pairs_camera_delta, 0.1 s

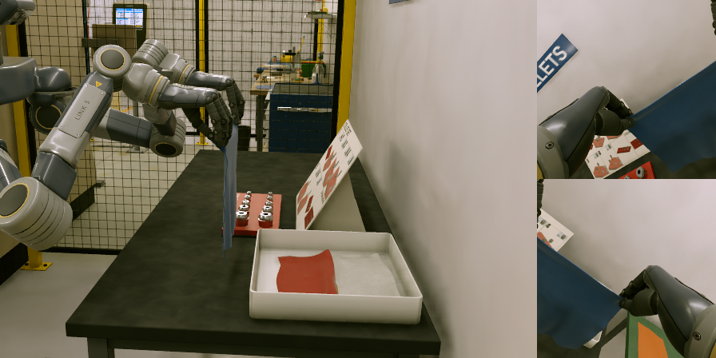R -91 -76 1069, 45 86 26, 89 -44 -11, 0, tips 14 40 125, 21 51 126, 4 50 125, -12 47 121, -27 49 110. L -79 -135 1277, 44 87 19, -89 40 23, 0, tips 16 -42 125, 23 -53 127, 5 -50 125, -13 -47 122, -28 -49 109. Base. Camera 554, 2 -96 -27

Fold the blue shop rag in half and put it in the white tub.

R: position x=+1 y=+0 z=+1 rotation rx=-0.1 ry=+0.0 rz=+0.0 thumb thumb_x=+2 thumb_y=+18 thumb_z=-6 index index_x=-1 index_y=-10 index_z=-4 middle middle_x=+0 middle_y=-4 middle_z=-2 little little_x=+0 little_y=+1 little_z=+0 | L: position x=+1 y=+0 z=+2 thumb thumb_x=+1 thumb_y=-17 thumb_z=-6 index index_x=-2 index_y=+12 index_z=-4 middle middle_x=+0 middle_y=+3 middle_z=-2 ring ring_x=+0 ring_y=+0 ring_z=+0 little little_x=+1 little_y=+0 little_z=+0 | base forward=+4 left=-13 turn_left=+0.0
